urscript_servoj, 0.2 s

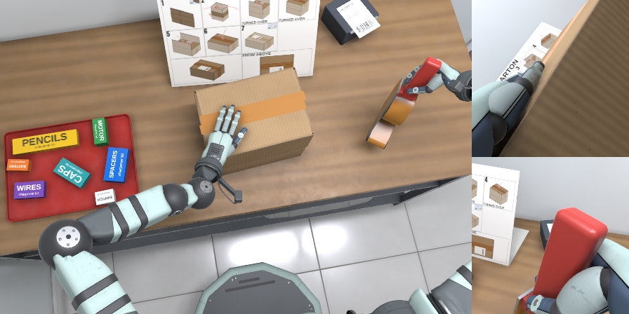R joints 132 61 31 69 25 -40 -30, 580 -426 267, 3 66 -75, 96 -22 -16, 14, tips 13 22 104, 18 47 105, 3 51 105, -11 45 101. L joints 96 32 59 111 8 45 -67, 554 15 146, 39 -19 -90, -80 42 -43, 26, tips 49 -86 62, 22 -120 81, 4 -129 86, -15 -122 82. Torso joints 782. Base. Camera 231 59 1222, 25 -5 -97, -18 -98 1
servoj([2.3019, 1.0649, 0.5416, 1.1979, 0.4372, -0.7035, -0.5182]) # right
rq_move(212) # right
set_thumb([0.013, 0.022, 0.104]) # right
set_index([0.018, 0.047, 0.105]) # right
set_middle([0.003, 0.051, 0.105]) # right
set_ring([-0.011, 0.045, 0.101]) # right
servoj([1.6817, 0.5524, 1.0381, 1.9318, 0.1367, 0.7870, -1.1672]) # left
rq_move(174) # left
set_thumb([0.049, -0.086, 0.062]) # left
set_index([0.022, -0.120, 0.081]) # left
set_middle([0.004, -0.129, 0.086]) # left
set_ring([-0.015, -0.122, 0.082]) # left
set_torso([0.782])
set_base([0.000, 0.000, 0.0000])

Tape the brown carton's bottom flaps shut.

servoj([2.2550, 1.0687, 0.6015, 1.1905, 0.4631, -0.6119, -0.3013]) # right
rq_move(253) # right
set_thumb([0.011, 0.046, 0.094]) # right
set_index([0.016, 0.030, 0.097]) # right
set_middle([0.005, 0.038, 0.098]) # right
set_ring([-0.010, 0.044, 0.100]) # right
servoj([1.6776, 0.5409, 1.0442, 1.9115, 0.1966, 0.7557, -1.1324]) # left
rq_move(221) # left
set_index([0.022, -0.115, 0.087]) # left
set_middle([0.004, -0.121, 0.093]) # left
set_ring([-0.015, -0.119, 0.086]) # left
set_torso([0.781])
set_base([0.000, 0.000, -0.0003])
